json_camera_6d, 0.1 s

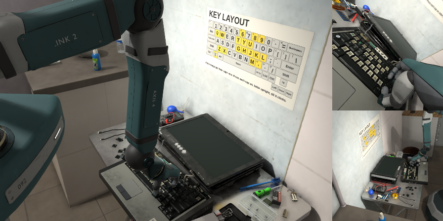R -1 260 859, -6 88 47, 77 -26 58, 15, tips 17 26 106, 17 68 107, 6 43 74. Base. Camera 695, 0 -86 -51
{"arm": {"position": [-0.001, 0.260, 0.859], "rotation": [-0.634, -0.398, 0.663, 0.771, -0.258, 0.582], "gripper": 0.015, "thumb": [0.017, 0.026, 0.106], "index": [0.017, 0.068, 0.107], "middle": [0.006, 0.043, 0.074]}, "base": [0.000, 0.000, 0.000]}

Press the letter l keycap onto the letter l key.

{"arm": {"position": [-0.006, 0.265, 0.861], "rotation": [-0.640, -0.394, 0.660, 0.766, -0.260, 0.587], "gripper": 0.015, "thumb": [0.017, 0.026, 0.106], "index": [0.017, 0.068, 0.107], "middle": [0.006, 0.043, 0.073]}, "base": [0.000, 0.000, 0.000]}
